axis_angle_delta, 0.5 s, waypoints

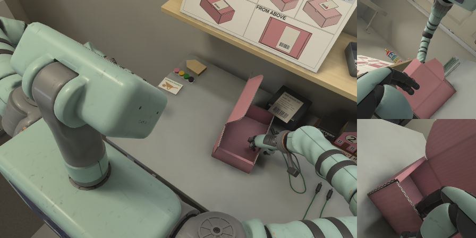R 474 -197 850, 21 3 -98, -14 99 0, 25, tips 13 19 104, 18 56 106, 3 57 106. L 374 219 941, 11 -64 -76, -13 75 -65, 62, tips 13 -2 104, 18 -77 105, 3 -77 105. Base. Camera -15 -226 1653, 45 32 -83, 59 -81 0

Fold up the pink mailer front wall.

right position: -0.1 0.0 -0.2; rotation: -0.57 0.59 0.57 0.2; gripper: 0.5; thumb: 0.0 0.9 0.0; index: 0.0 -1.2 0.0; middle: 0.0 -1.2 0.0
left position: 0.0 0.0 0.0; rotation: 0.96 -0.23 -0.14 0.3; gripper: 6.1; thumb: 0.0 0.0 0.0; index: 0.0 0.0 0.0; middle: 0.0 0.0 0.0
base: 0.0 0.0 0.0
